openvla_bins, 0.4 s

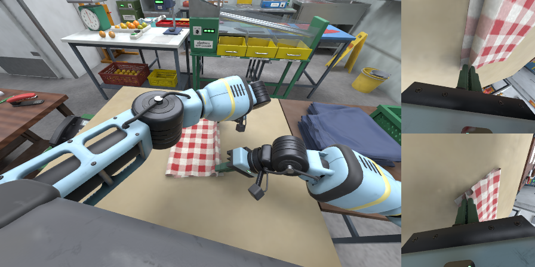R 64 118 447, -67 33 67, -73 -45 -51, 2. L 75 -63 596, -48 27 83, -85 -37 -37, 4. Base. Camera 443, 0 -64 -77

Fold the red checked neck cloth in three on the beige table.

131 126 124 129 128 128 42 129 127 125 128 128 128 43 128 128 128
